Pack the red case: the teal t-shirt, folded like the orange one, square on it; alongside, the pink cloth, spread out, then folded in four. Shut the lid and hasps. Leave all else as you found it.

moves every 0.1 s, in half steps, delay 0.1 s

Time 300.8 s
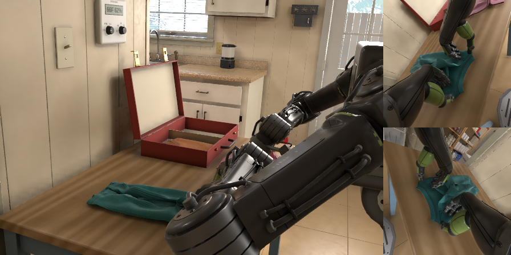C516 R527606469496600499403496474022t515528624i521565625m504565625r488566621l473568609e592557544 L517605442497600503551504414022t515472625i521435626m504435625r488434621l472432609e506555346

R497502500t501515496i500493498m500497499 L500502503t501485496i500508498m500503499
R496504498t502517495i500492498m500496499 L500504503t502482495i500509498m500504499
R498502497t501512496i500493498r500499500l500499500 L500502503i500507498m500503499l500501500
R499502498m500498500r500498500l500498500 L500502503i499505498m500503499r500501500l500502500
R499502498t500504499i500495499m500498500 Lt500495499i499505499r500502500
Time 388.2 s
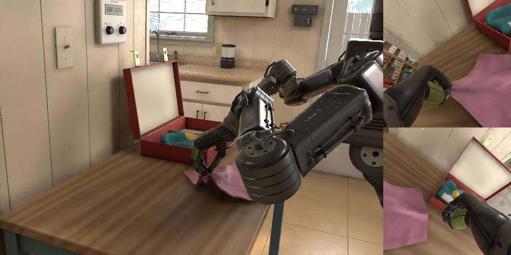C516 R539575538492600494407495536000t514543624i521553626m504552625r487551622l473553609e599555597 L511586475498600506597503476000t516458622i521443624m504442625r488446621l473444609e531551390

B500546501
B500539501
B500531500
B500521500
B500509500
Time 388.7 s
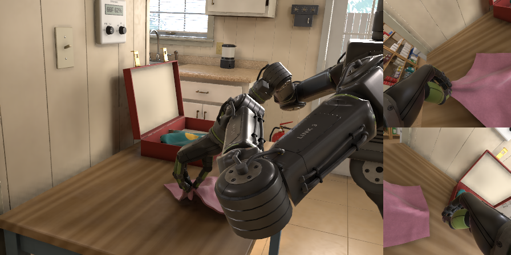C516 R530575515493600494407495536000t514543624i521553626m504552625r487551622l473553609e590555575 L502586452498600506597503476000t516458622i521443624m504442625r488446621l473444609e522552368

hold
hold
hold
hold
hold
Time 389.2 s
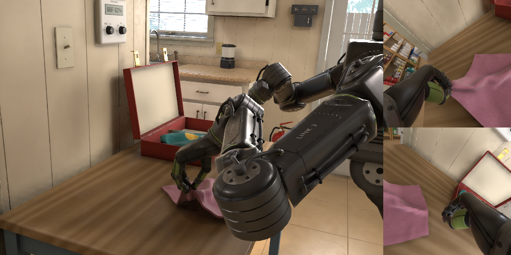C516 R529575515492600494407495536000t514543624i521553626m504552625r487551622l473553609e589555573 L501586451498600506597503476000t516458622i521443624m504442625r488446621l473444609e521552366

hold
hold
hold
L497504500
L488510497
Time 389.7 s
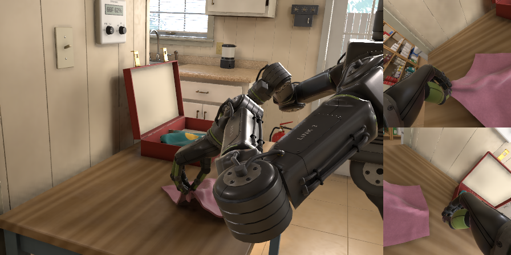C516 R529575514492600494407495536000t514543624i521553626m504552625r487551622l473553609e589555573 L501586450498600506597503476000t516458622i521443624m504442625r488446621l473444609e521551365

L481514494
L479516495
L476518495
L473518497
L470518499
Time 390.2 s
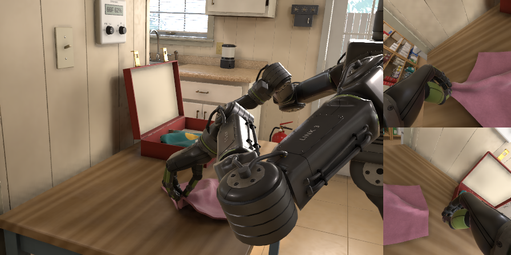C516 R529575514492600494407495536000t514543624i521553626m504552625r487551622l473553609e589555573 L496590449499600506597503476000t516458622i521443624m504442625r488446621l473444609e522551363

L470518502500502500500
L469516505500504500500
L467514509501506502500
L465512510501508502500
L464512511501510502500
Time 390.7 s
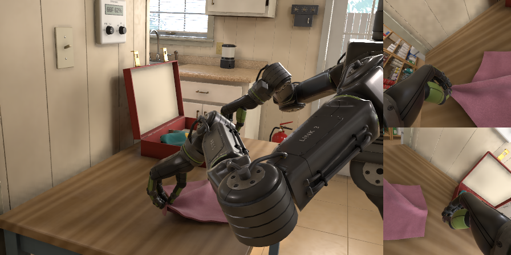C516 R529575514492600494407495536000t514543624i521553626m504552625r487551622l473553609e589555573 L486596450499600506596503473000t516458622i521443624m504442625r488446621l473444609e522552364

L463512514501510502500
L463512514503510500500
L465510513503508500500
L465508513501508502500
L465506513501508502500
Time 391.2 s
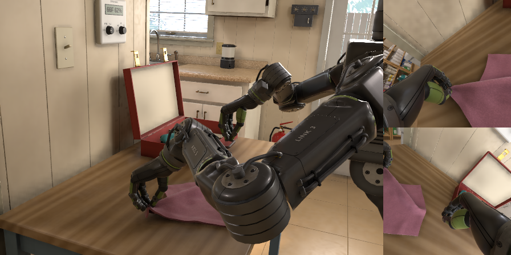C516 R529575514492600494407495536000t514543624i521553626m504552625r487551622l473553609e589555573 L476599454499600507594503465000t516458622i521443624m504442625r488446621l473444609e521553367

L468504513501508502500e486494515
L471502511501508502500
L473500510500506500500
L477500509500504500500
L483498507501504502500
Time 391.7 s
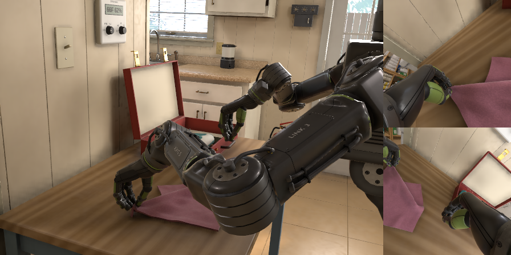C516 R529575514492600494407495536000t514543624i521553626m504552625r487551622l473553609e589555573 L467601457499600507591504458000t516458622i521443624m504442625r488446621l473444609e518552371

L491498504
hold
hold
hold
hold
R489500491500496500500
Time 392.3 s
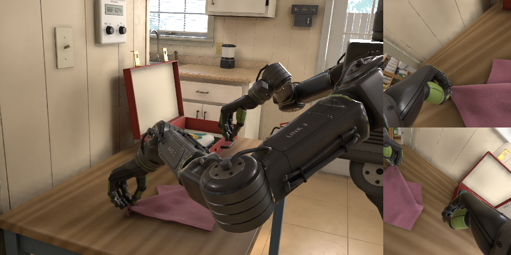C516 R529575514492600494407495536000t514543624i521553626m504552625r487551622l473553609e589555573 L464601459499600508590504456000t516458622i521443624m504442625r488446621l473444609e517552372

R473504483502490499500
R461506477504486499500
R456510473504484499500
R449514468503482500500
R447516467503480500500
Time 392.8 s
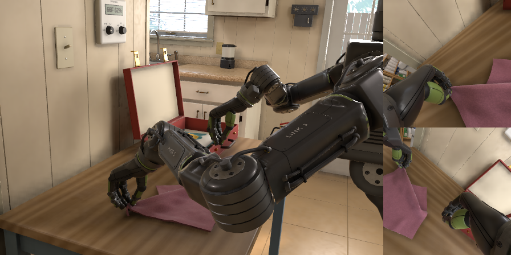C516 R519578508494600496403495525000t514543624i521553626m504552625r487551622l473553609e583555569 L464601459499600508590504456000t516458622i521443624m504442625r488446621l473444609e517552372

R444520467504478499500
R441524466504478499500
R439530467504476499500
R441532469503476500500e471498474
R444534471503478500500e474498474
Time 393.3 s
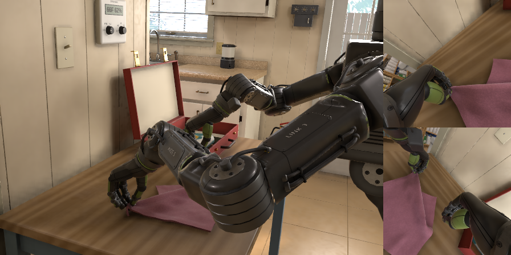C516 R503585499497600499400497503000t514543624i521553626m504552625r487551622l473553609e573556561 L464601458499600508590504456000t516458622i521443624m504442625r488446621l473444609e517552372

R446534473501478502500e474500472
R450538475500480500500
R455540478500482500500
R463540483500484503500
R468540486500486503500
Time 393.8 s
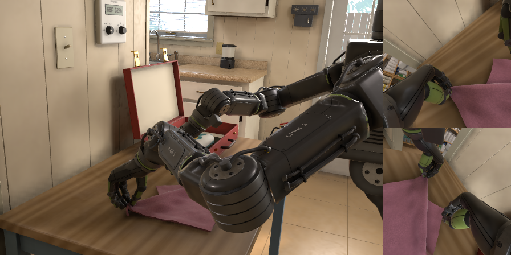C516 R488595492498600500401498484000t514543624i521553626m504552625r487551622l473553609e566556554 L464602458499600508590504456000t516458622i521443624m504442625r488446621l473444609e517552372

R473534490498488501500
R479526491498490501500
R489514495
hold
hold
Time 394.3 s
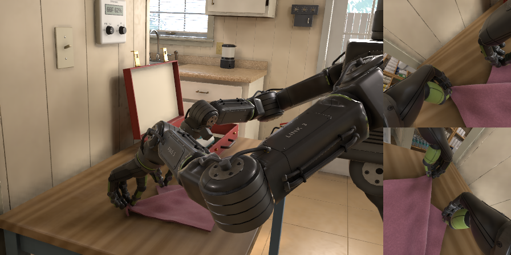C516 R482603489497600499403497476000t514543624i521553626m504552625r487551622l473553609e564558549 L464601458499600508590504456000t516458622i521443624m504442625r488446621l473444609e517552372

hold
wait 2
R501500502
R504504502
R504506502
R503508500
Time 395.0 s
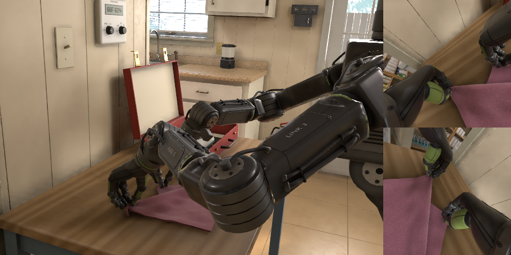C516 R482604489497600499403497476000t514543624i521553626m504552625r487551622l473553609e564558549 L464601458499600508590504456000t516458622i521443624m504442625r488446621l473444609e517552372

R503508500
R503508500
R502508503t501506498i500495499m500499499r500496500l500496500
R503498500t502513495i499492497m500497498
Rt503519492i499488495m501496498
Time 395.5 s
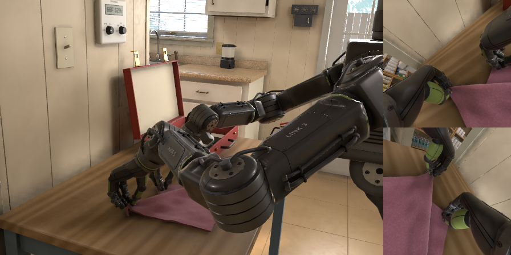C516 R482606489496600499403496476000t514544624i521552626m504551625r487549622l473551610e565559548 L464601458499600508590504456000t516458622i521443624m504442625r488446621l473444609e517552372

hold
hold
Rm500496498
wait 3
R502498503
R500498507500504500500
R497500510500508500500
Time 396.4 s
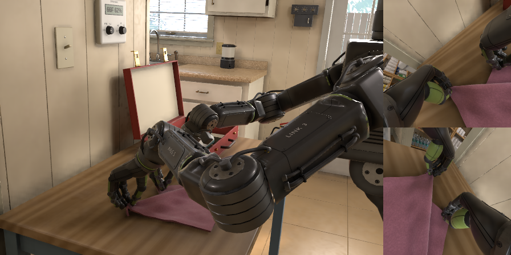C516 R482605489497600499403497476000t514547623i523552626m504551625r487547622l473549609e565559548 L464601458499600508590504456000t516458622i521443624m504442625r488446621l473444609e517552372

R497500512500510500500
R496500515500512500500
R494500519501514502500
R495500521500516500500
R496500522500518500500
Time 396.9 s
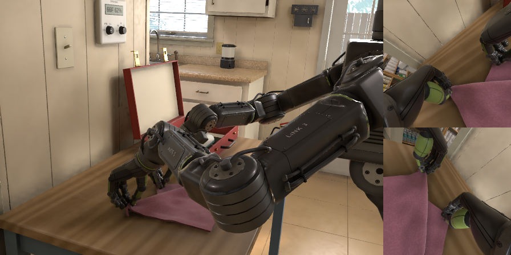C516 R480606493496600500401496486000t514547623i523552626m504551625r487547622l473549609e565560548 L464601458499600508590504456000t516458622i521443624m504442625r488446621l473444609e517552372

R495500524500518500500
R496500525500518500500
R498500524501520502500
R499500526501520502500
R500500524500520500500
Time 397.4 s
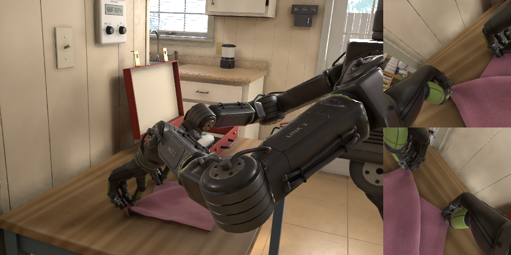C516 R479606499496600500400496504000t514547623i523552626m504551625r487547622l473549609e565561548 L464601458499600508590504456000t516458622i521443624m504442625r488446621l473444609e517552372

R502502526500520500500
R500502524500520500500
R503500525500518500500
R504500522500516500500
R504500522502516499500
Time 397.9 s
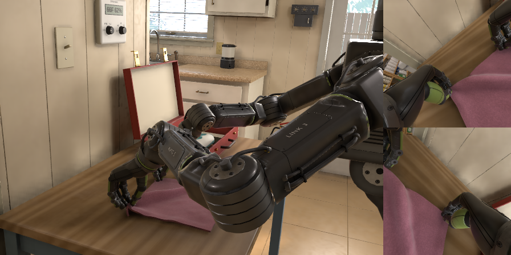C516 R478606505496600500402496522000t514547623i523552626m504551625r487547622l473549609e566562548 L464601458499600508590504456000t516458622i521443624m504442625r488446621l473444609e517552372

R504500519502514499500
R503500515500512500500
R503500515500510500500
hold
hold
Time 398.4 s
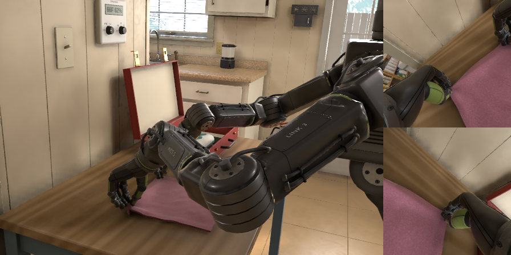C516 R478606509496600501406496534000t514547623i523552626m504551625r487547622l473549609e566563547 L464601459499600508590504456000t516458622i521443624m504442624r488446621l473444609e517552373

hold
L500496500
L498496501t501488496i499508498
L498494501t500493498i499506499m500502499r500498500l500498500
L498494501t499504501i500499500m500498500r499493500l500493500
L498496501t499511502i500495500m500495501r500491500
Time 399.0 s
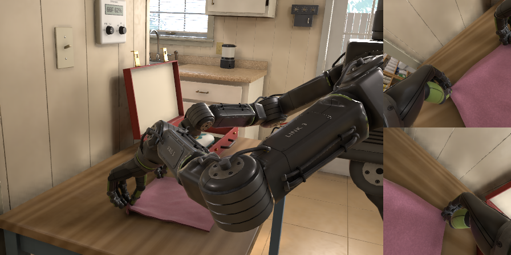C516 R478606510497600501406496534000t514547623i523552626m504551625r487547622l473549609e566563548 L463601459499600508590504456000t516457622i521443625m504442625r488446621l473444609e517552373

L497496502t499513502i500493500m500494500r500492500l500493500
Lt500512502i500492501m500494501r500493500l500493500
L500494503m500495500r500495500l500493500
L500494503t500506500i500495500m500495500r500495500l500494500
L498496504t500505500i500496500m500496500r500496500l500495500
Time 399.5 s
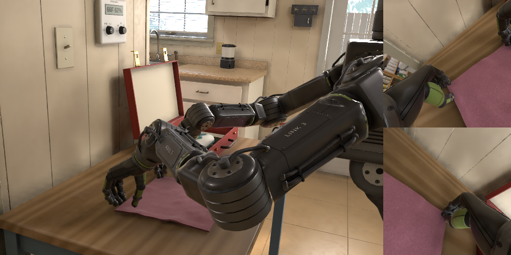C516 R478606510497600501406496534000t514547623i523552625m504551625r487547622l473549609e566563548 L462601459499600508590504456022t515472625i521435625m504435625r488434621l473432609e516552373

L497496502t500505500i500495500m500495500r500495500l500495500
L498494501t500505500i500495500m500495500r500495500l500495500
L498494501t500505500i500495500m500495500r500495500l500495500
L498496501t500505500i500496500m500496500r500496500l500496500
L498496504t500505500i500496500m500496500r500496500l500496500
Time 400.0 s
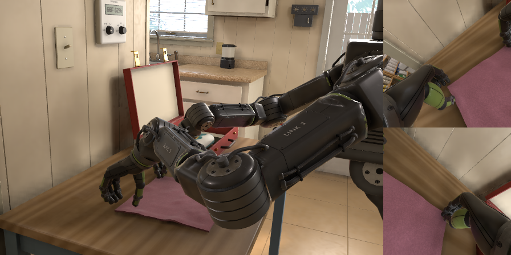C516 R478606510497600501406496534000t514547623i523552625m504551625r487547622l473549609e566562548 L461600459499600508590504456037t515479624i521427625m504427625r488427621l473424609e516552374

L498494504i500497500m500497500r500497500
hold
hold
hold
R503494500 L504496499498502501500
R503486500 L506492498
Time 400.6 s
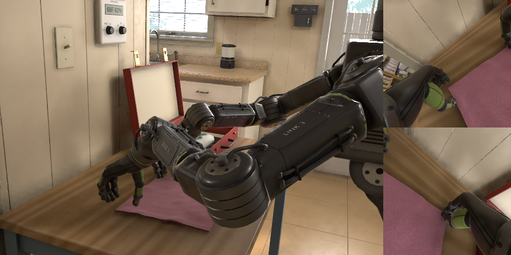C516 R478606510497600501406496534000t514547623i523552625m504551625r487547622l473549609e566562548 L460599460499600508590504456046t515484624i521423625m504423625r488422621l473421609e515552375

R502480499 L508488497498504501500
R500474497500498500500i498490496 L514484495497504502500t500499500
R501472494500492500500t502509496i498493497m500498499r500503500l499503500 L519484492497508502500
R499472488501486502500t502497500i499500499m500503500r500508500l497509501 L525482490497514502500t500498500r500501500l499501500
R494472475501480502500t501488501i500507500m500507500r500509500l499511501 L538478485497520502500t500499500i500501500m500501500
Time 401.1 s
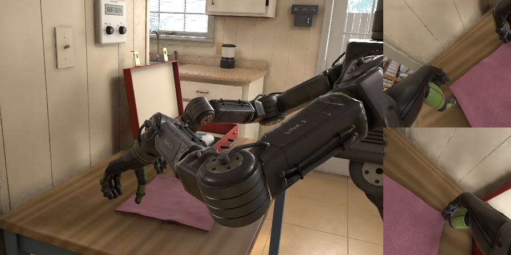C516 R478601509497600501405497532000t514547623i523552626m504552625r487547622l473549609e565561548 L463597458498600506588505452045t515483624i521423625m504423625r488422621l473421609e516550372

R488470457498474501500t501489502i499505500r500508500l501507500 L554476479497526502500t500499500m500501500
R485472442498470501500t501488502i499508500m500508501r500509500l501507499 L563478471497528500500t500495499i500503500r500501500
R481478432500468500500t500492501i499506500r500508500l501505499 L569482470497530500500t500499500i500501500r500501500l500501500
R481486430500468500500t500493500i500507500m500506500r500508500l501507500e469480468 L567488474498530501500t500495500i500502500m500501500
R481492432498470501500m500504500l500506500 L566494479500528500500t500501500i500501500m500500501r500501500l500501500
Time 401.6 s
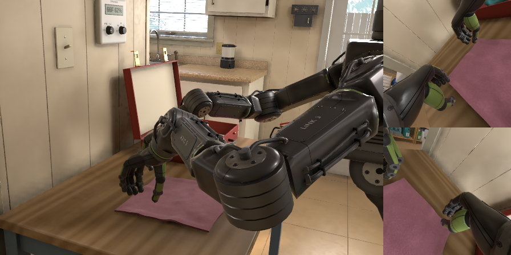C516 R474594496496600501400496507013t515533625i521561625m504561625r487561621l472562609e560557544 L477592451497600503574505433040t515480624i521425625m504424625r488424621l472422609e521544360

R482498434498470501500t500495500i500505500m500505500r500505500l500506500 L565502485499528498500m500502500
R484502433500472500500t500495500i500504500m500505500r500504500l500505500 L565508490499526498500t500502500r500501500l500501500
R484506433500474500500t500495500i500505500m500505500r500505500l500505500 L563510494499524498500
R485508435498474501500t500495500i500504500m500504500r500504500l500505500e477482458 L562512497500524500500r500501500l500501500
R487508441500476503500i500504500m500503500r500503500e475470466 L556516499502522499500m500501500
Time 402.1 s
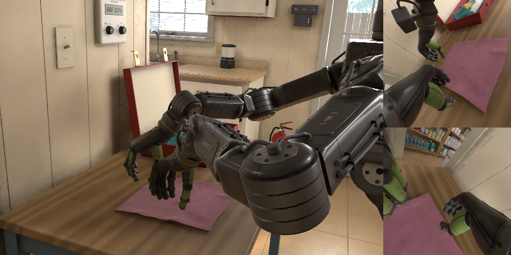C516 R469595477497600499402497480028t515525624i521568625m504569625r487569622l473571609e553554533 L494593447497600503554504416040t515480624i521426625m504426625r488425621l472423609e528539351

R487508445500480503500t500496500i500503500m500503500r500503500l500503500e474464464 L551518502502518499500t500499500r500501500l500501500
R490510453498484501500e477468465 L544516506500514500500t500495500i500503500m500501500
R493508463498488501500e482476468 L535514504500512500500t500499500i500501500
R498504480500494500500e492488479 L521506502499508498500
R501498494500498500500e497496490 Lt500502500
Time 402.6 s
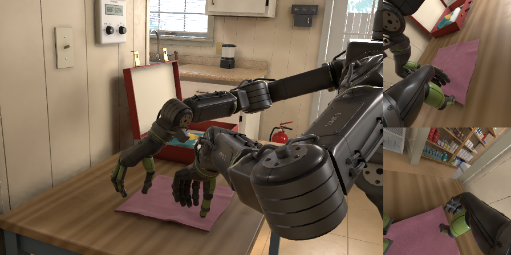C516 R465598463496600498407496462037t515520624i521573625m504573625r487574622l472575609e547546524 L506598447498600504540505408035t515478624i521428625m504427625r488426621l472424609e531539349

L502498503500500500500
R502498503
L503498500
hold
hold
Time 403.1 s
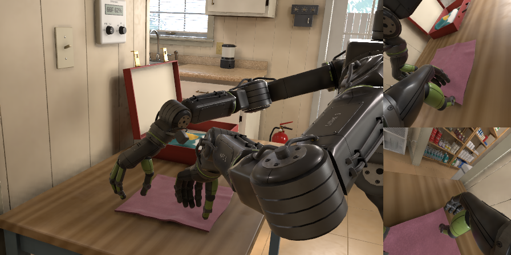C516 R465598462496600499408496462038t515520624i521573625m504573625r487574622l472575609e547545523 L507598447498600504538504408038t515479624i521427625m504427625r488426621l472424609e531539349

R506506501 L504508505
R510516500e500500500 L506518508
R510522500e500498500 L504522509
R507518500500498500500e500500497 L504520509
R506510498e500500497 L505512504
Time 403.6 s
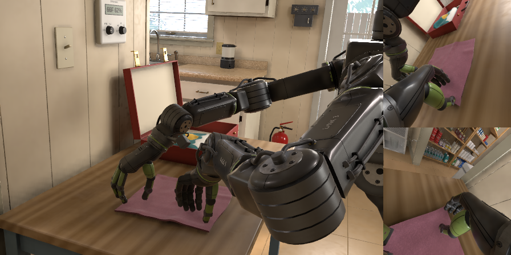C516 R466602462496600499408496462038t515520624i521573625m504573625r487574622l472575609e547545524 L507601448498600504539504408038t515479624i521427625m504427625r488426621l472424609e530541350

L504502502
R503496500
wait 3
R504498502 L503498500
hold
R502498503
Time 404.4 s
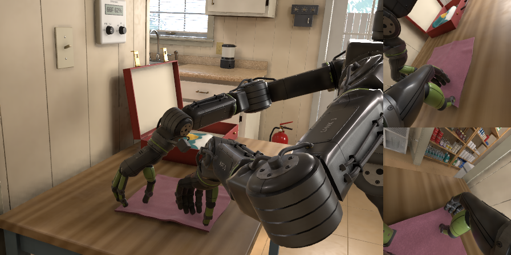C516 R466603462496600498408496461038t515520624i521573625m504573625r487574622l472575609e547545524 L507603449498600504539505408038t515479624i521427625m504427625r488426621l472424609e530543351

hold
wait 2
R503500500 L503500500
R503504500498500501500 L501504502
R504506499 L501508502
R503508500 L503508500
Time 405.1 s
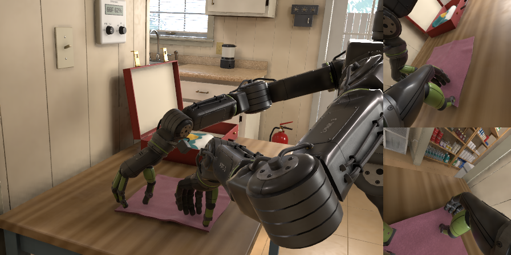C516 R466604462496600498408495461038t515520624i521573625m504573625r487574622l472575609e547546524 L507604449498600504539504408038t515479624i521427625m504427625r488426621l472424609e530543351

R503508500 L504508502
R503508500 L504510502
R503498500 L503496500
L502496499
R501498502t501500500
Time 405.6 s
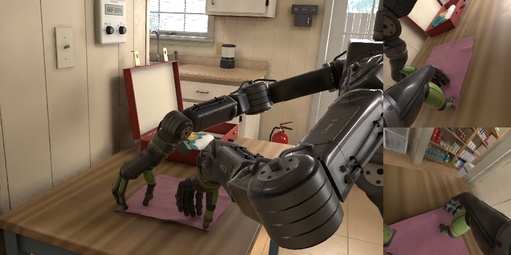C516 R466605461496600498408495461038t514520624i521573625m504573625r487574622l472575609e547547523 L508605449498600504539504408038t515479624i521427625m504427625r488426621l472424609e530544351

hold
Rt501501500
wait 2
R504500502 L503502500
R504502502
R503502500 L504502502t500501501
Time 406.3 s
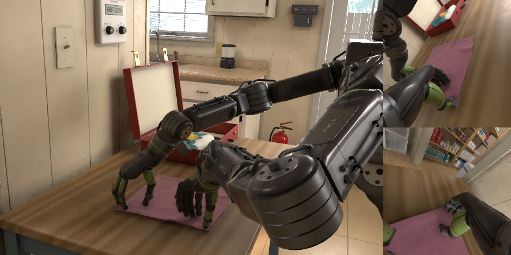C516 R466605462496600498408495461037t515521624i521573625m504573625r487574622l472575609e548547523 L507605449498600504539504408037t515479624i521427625m504427625r488426621l472424609e530544351

R503502500
R503504500 L501504502
Rt501500501
hold
Rt501502500i500498500m500499500r500494500l500494500 L503502500t501497499i500501500r500506500l500506500
R504504502t501509498i500494499m500497499r500493500l500493500 L501502502t501492499i500503500m500502500
R507504503t501515497i499491499m500495499 L501504504t501487497i500506499m500503499
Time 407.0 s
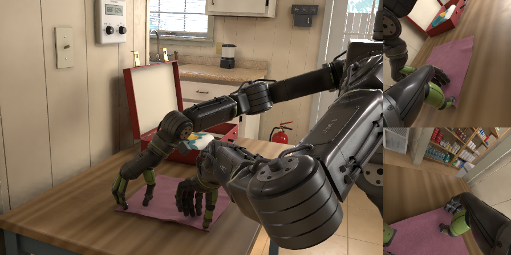C516 R466605462496600498408495461037t515521625i521573625m504573625r487572622l472574609e547547523 L508605449498600504539504408037t515479625i521427625m504427625r488427621l472425609e530544351

R507504503t501517496i499492498m500495499r500497500 L499502506t501483496i500508498m500504499
R505502504t501513497i500494499m500495500r500498500l500498500 L499502506t501485496i500508498m500505499r500502500l500502500
R505502504t501509498i500495499m500496500r500497500l500497500 L502500506r500502500l500502500
R508502504t500505499i500495500m500496500r500496500l500496500 L502500506t501495499i500504500m500504500r500503500l500503500
R510502503t500504499i500496499m500496499r500496500l500496500 L501502504t500497500i500503500m500503500r500503500l500503500
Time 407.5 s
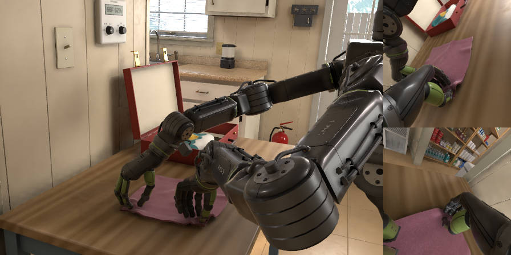C516 R467606462496600498408495461010t516539621i521562624m504566624r487565622l472567609e548547524 L507606450498600504539504408011t516460620i521436623m504432624r488433621l472431609e530545352

R508502504t500504499i500496499m500497500r500496500l500496500 L501502504t500497500i500503500m500503500r500503500l500503500
R508502504i500496499m500497500r500497500l500497500 L501502504t500496500i500503500m500503500r500503500l500503500
R508504504t500503500 L501502504t501495499i500504500m500503500r500503500l500503500
R508504504i500496499m500498500r500498500l500498500 L501502504m500503500r500503500l500503500
R508504504t500504499m500498500r500498500l500498500 L501502504t501494498i500505499m500503500r500503500l500503500
